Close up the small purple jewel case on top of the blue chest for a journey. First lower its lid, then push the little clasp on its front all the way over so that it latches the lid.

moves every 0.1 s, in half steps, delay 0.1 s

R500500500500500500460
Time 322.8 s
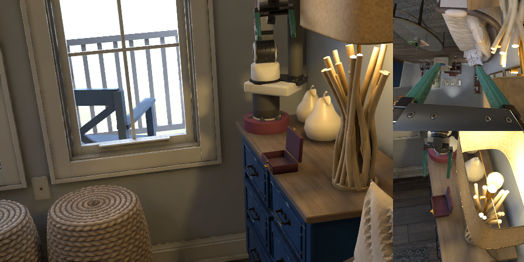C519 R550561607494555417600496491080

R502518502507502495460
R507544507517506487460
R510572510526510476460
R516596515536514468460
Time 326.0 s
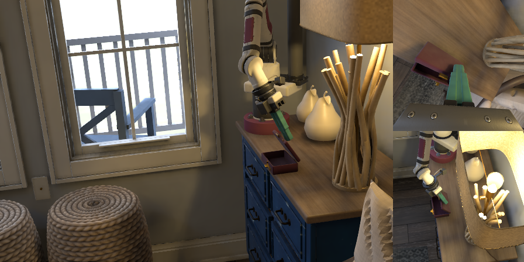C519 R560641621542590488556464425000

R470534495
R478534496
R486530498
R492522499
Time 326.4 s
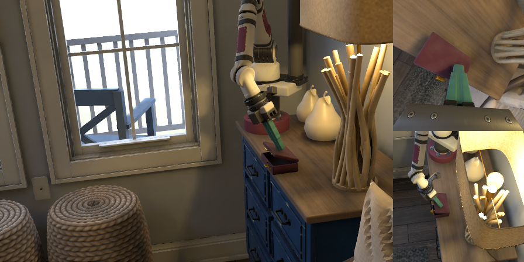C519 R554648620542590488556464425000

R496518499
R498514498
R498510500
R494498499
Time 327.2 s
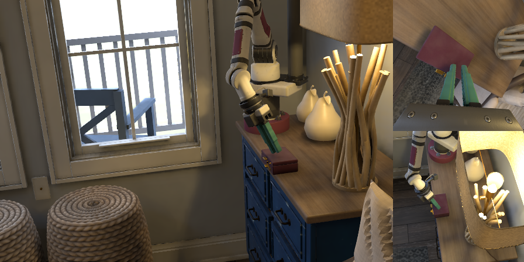C519 R549649619542590488556464425019

R443500478500500500539
R460504485
R481504493
hold
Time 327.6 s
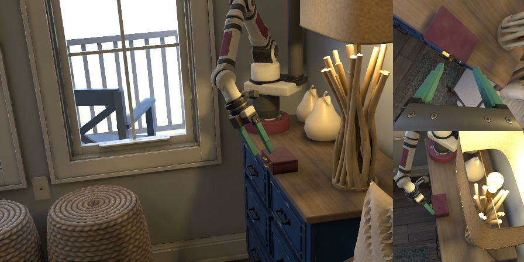C519 R540648615542590488556464425065

hold
R504502501
R513520496500502502500
R520538491
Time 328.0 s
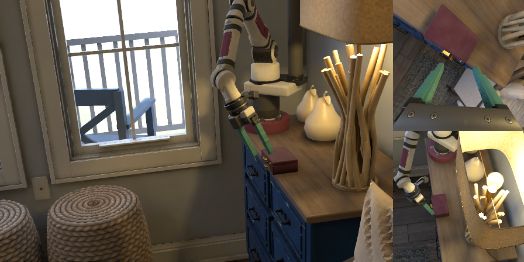C519 R540649615542590488556464425065

R520544491500502500500
R517536495500502500496
R513524496
R509516497500500500485
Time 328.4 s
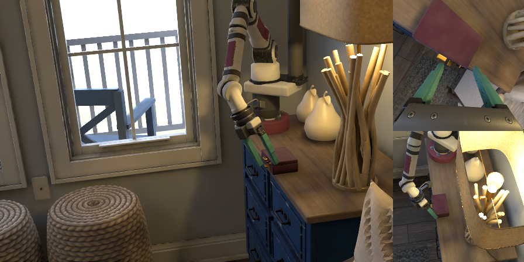C519 R544657613541590488555465424063

hold
R502504498500500500488
R500504498
R500504498500500500491
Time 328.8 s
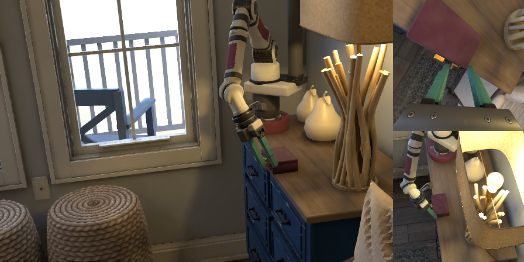C519 R545658613541590488555465424040

R501500496
hold
hold
hold
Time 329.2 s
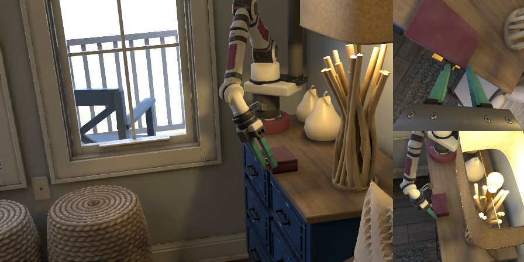C519 R545658612541590488555465424034

hold
R500502498500500500512
hold
hold
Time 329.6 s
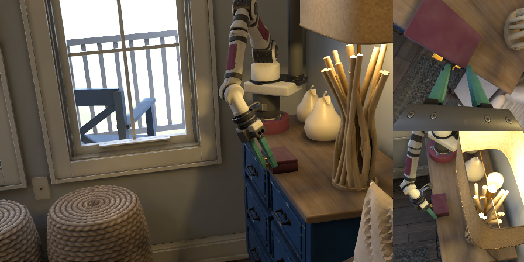C519 R545659612541590488555465424045

hold
R496492501498500500514
R489478502
R479456504
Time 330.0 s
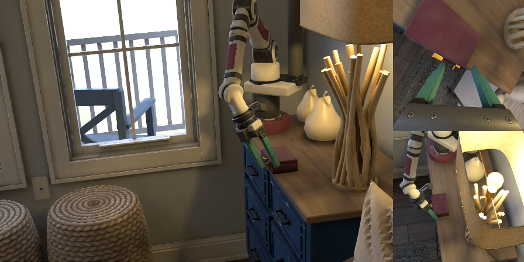C519 R544658612541590487555464425060

R468432507
R462422508
R464424508
R473446505
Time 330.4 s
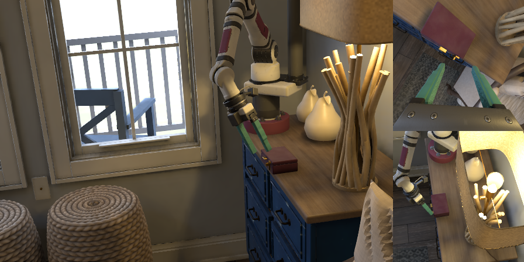C519 R538644613541590486555464425060

R486474502
hold
hold
hold
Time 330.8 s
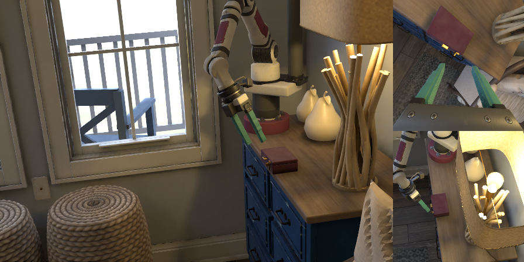C519 R535639614541590487555464425060

hold
hold
hold
hold
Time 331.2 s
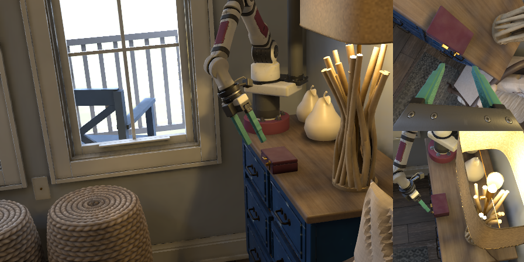C519 R535639614541590487555464425060

hold
hold
hold
hold
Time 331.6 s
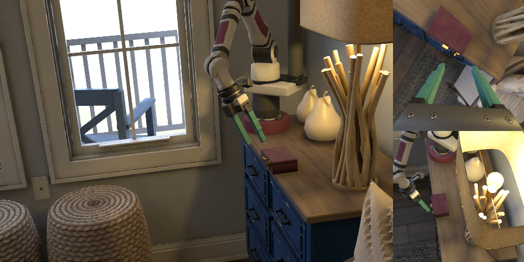C519 R535639614541590487555464425060

hold
hold
hold
hold
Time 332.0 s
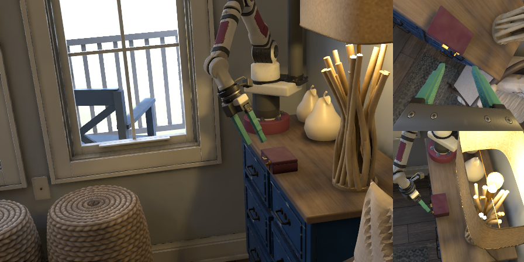C519 R535639614541590487555464425060

done
